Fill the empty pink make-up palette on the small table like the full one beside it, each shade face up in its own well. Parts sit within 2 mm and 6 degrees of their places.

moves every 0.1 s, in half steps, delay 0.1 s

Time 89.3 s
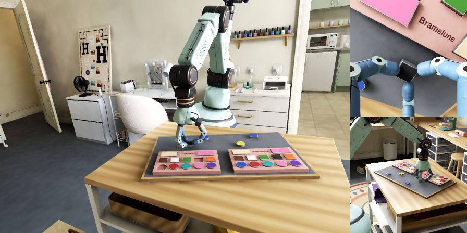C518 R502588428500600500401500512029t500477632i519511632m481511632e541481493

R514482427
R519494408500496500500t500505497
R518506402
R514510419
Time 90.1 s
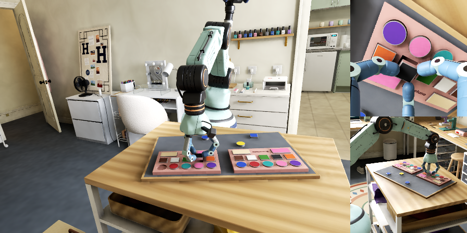C518 R508587401499600500400499509029t500477632i519511632m481511632e539497478

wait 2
R500502500
R500506500500502500500
R500508500
R500508500
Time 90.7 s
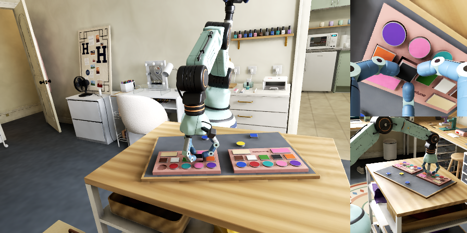C518 R508587401499600499400500510029t500477632i519511632m481511632e539497478

R500508500
R500506500
hold
R500502500
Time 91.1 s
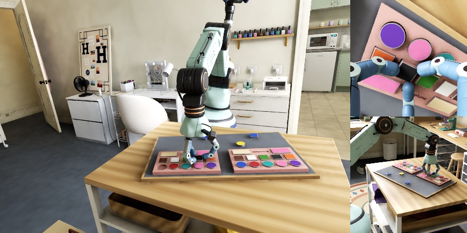C518 R508588401499600499400500510029t500477632i519511632m481511632e539498478

hold
R500500500
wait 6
R500498500
R500494500
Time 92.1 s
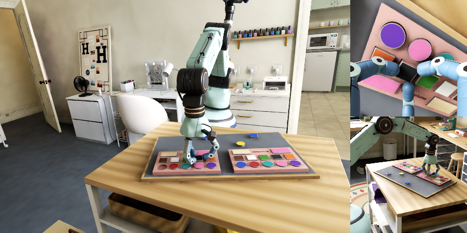C518 R508589401499600500401500510029t500477632i519511632m481511632e539498478

R500494500
hold
R500502500
R500506500
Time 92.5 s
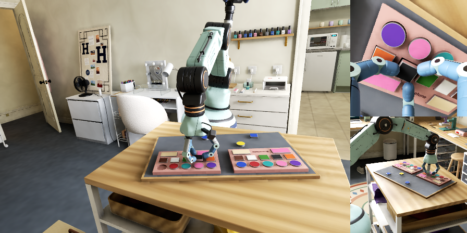C518 R508588401499600499401500510029t500477632i519511632m481511632e539497478

R500506500
R500504500
hold
R500502500
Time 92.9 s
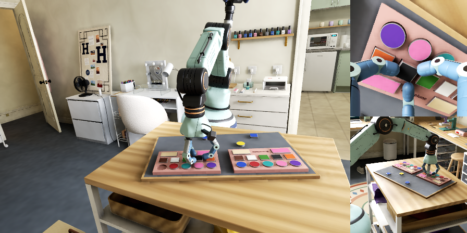C518 R508589401499600499400500510029t500477632i519511632m481511632e539498478

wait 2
Rt500504498m506496497
Rt500502499i497499499m503498499
R500498500t500499500i501500500m499500500
R500492502500498500500t500497500i503501500m498502500
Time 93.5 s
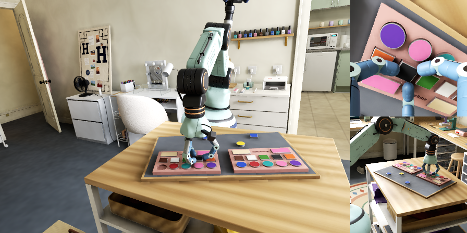C518 R508589401499600499401500510029t500477632i519511632m480511633e539498478

R504482514500496500500t500495500i505503500m496503500
R508476527500492500500m496503500
R515478550500484500500
R520488570500476500500
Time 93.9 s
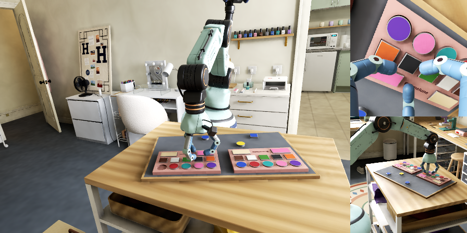C518 R509586404499600499400500507037t500473632i523513632m477513633e540494480

R522496584500472500500
R523502586502472500500
R525506585502472500500
R525508585502472500500
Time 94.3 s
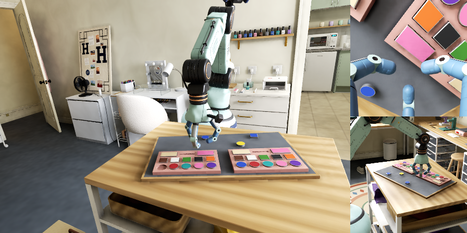C518 R513584421499600499401499487039t500472632i524514632m476514633e546481491

R524510583502474500500
R523512575502476500500
R517510558502480498500
R509508537502488498500
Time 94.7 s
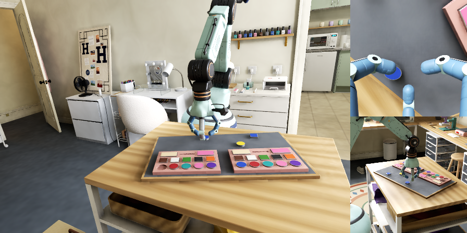C518 R518587439499600499405499467039t500472632i524514632m476514633e551473502

R505504518
R503502504500498500500
hold
hold
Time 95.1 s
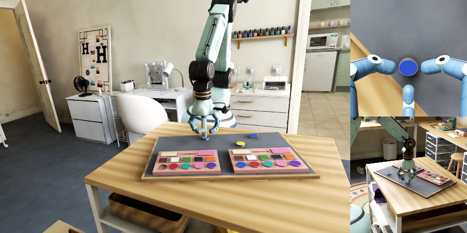C518 R520588444500600499408500462039t500472632i524514632m476514633e552471504

R500508500
R500516500
R500518498
R500514498
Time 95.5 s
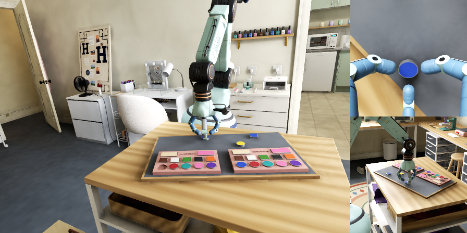C518 R520589444500600499408500462039t500472632i524514632m476514633e551471503

R500508500
hold
hold
hold
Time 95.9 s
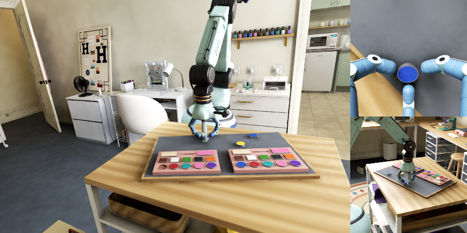C518 R520591444500600499408500462039t500472632i524514632m476514633e551472502

Rt500507500i491495500m504497500
hold
Ri496498500m504498500
Rt500503500i497498500m505498500
Rt500497500i500500501m504498500
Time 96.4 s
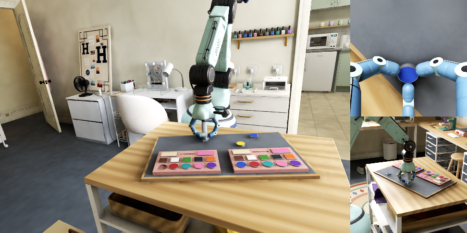C518 R520591444500600499408500462027t500478632i517510633m480511633e551472502

Rt500498500i499499500m501500500
Rt500500499i496498498m503498498
Rt500502499i495498497m503498497
Rt500504499i494497497m505497497
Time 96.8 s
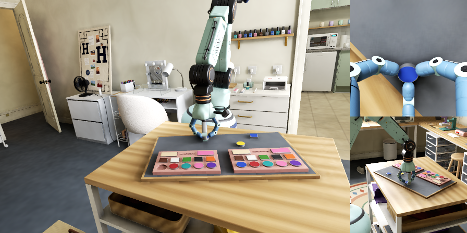C518 R520591444500600499408500462026t500477632i517509633m482511633e551472502

Ri496498498
R500496500t500504499i496497498
R500488500t500504498i495496497m505497497
R495480493t500504498
